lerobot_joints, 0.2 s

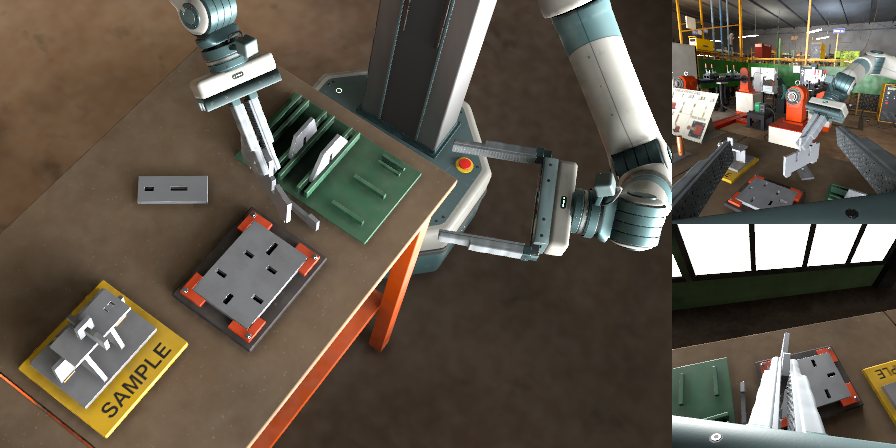R joints 108 28 -111 109 -98 28 25, 639 69 215, 31 67 -67, 91 -42 0, 8. L joints 27 51 12 102 -58 75 -32, 584 356 346, 39 -92 -7, -90 -40 19, 128. Torso joints 704. Camera 1288 521 1477, -43 -21 -88, -56 83 8
{"right_j1.pos": 107.7, "right_j2.pos": 28.2, "right_j3.pos": -110.6, "right_j4.pos": 109.3, "right_j5.pos": -97.9, "right_j6.pos": 27.8, "right_j7.pos": 24.9, "right_grip.pos": 6, "left_j1.pos": 27.5, "left_j2.pos": 50.6, "left_j3.pos": 11.9, "left_j4.pos": 101.7, "left_j5.pos": -57.8, "left_j6.pos": 74.9, "left_j7.pos": -31.6, "left_grip.pos": 100, "t1.pos": 704.2}

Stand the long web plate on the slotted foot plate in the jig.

{"right_j1.pos": 105.2, "right_j2.pos": 25.5, "right_j3.pos": -108.0, "right_j4.pos": 110.7, "right_j5.pos": -118.9, "right_j6.pos": 36.8, "right_j7.pos": 52.6, "right_grip.pos": 0, "left_j1.pos": 27.5, "left_j2.pos": 50.6, "left_j3.pos": 11.8, "left_j4.pos": 101.8, "left_j5.pos": -57.8, "left_j6.pos": 74.9, "left_j7.pos": -31.6, "left_grip.pos": 100, "t1.pos": 704.3}
